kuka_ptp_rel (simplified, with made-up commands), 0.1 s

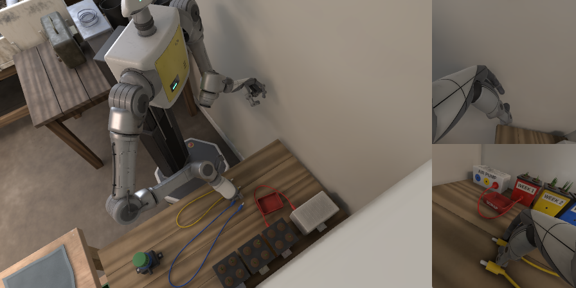R joints 2 54 -59 120 -15 -64 116, 440 -265 854, 17 28 -95, 86 -52 0, 9, tips 17 33 123, 18 68 124, 7 47 80, -11 43 71. L joints 12 1 -59 129 -58 -111 118, 464 55 1145, 77 -28 -57, -34 -94 0, 13, tips 16 -30 122, 18 -71 123, 7 -47 80, -11 -43 71. Torso joints 883. Base. Camera 580 -657 2023, -23 45 -86, 94 32 -9

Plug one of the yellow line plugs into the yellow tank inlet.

R: GRIP(9.0)
L: GRIP(12.7)
